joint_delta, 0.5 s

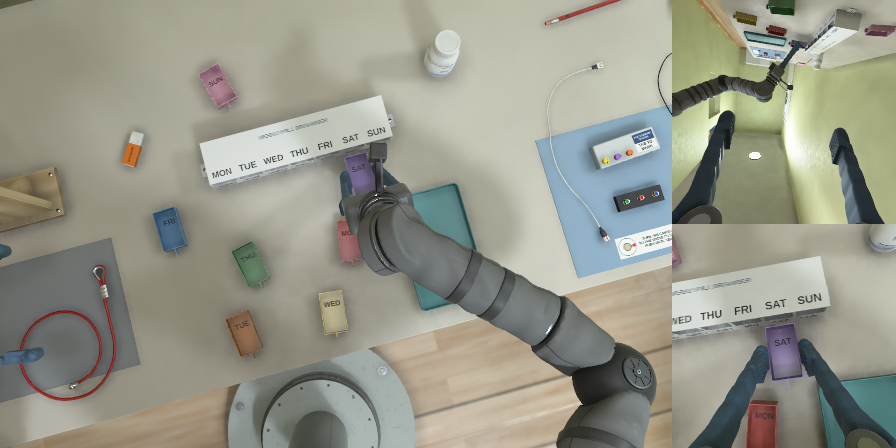R joints 61 23 -77 98 -164 87 23, 597 -2 46, 46 21 -87, 41 -91 0, 38. L joints -9 31 58 114 -105 129 -98, 327 414 275, 48 -87 -16, 88 48 4, 124. Camera 410 4 1064, 10 3 -99, 16 -99 -1

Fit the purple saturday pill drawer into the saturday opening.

R519496478487517482519488
